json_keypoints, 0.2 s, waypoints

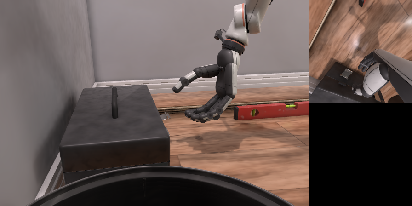R 706 -136 148, 58 70 -42, -36 -24 -90, 63, tips 21 21 177, 30 105 178, 6 105 178, -18 110 173, -39 113 155. Camera 292 492 405, 62 -72 -33, -77 -64 -3
{"arm": {"points": [636.8, -219.8, 198.7, 720.9, -125.7, 185.3, 690.8, -145.5, 111.1], "thumb": [21.2, 21.3, 176.6], "index": [29.7, 104.8, 178.3], "middle": [6.1, 105.4, 178.1], "ring": [-17.6, 110.2, 172.8], "little": [-39.3, 112.9, 155.1]}}

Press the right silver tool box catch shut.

{"arm": {"points": [653.6, -239.4, 179.4, 738.1, -146.4, 168.7, 716.6, -167.6, 97.0], "thumb": [21.2, 26.3, 176.6], "index": [30.0, 105.3, 178.6], "middle": [6.0, 105.5, 178.3], "ring": [-17.6, 105.7, 172.8], "little": [-39.3, 109.0, 155.1]}}
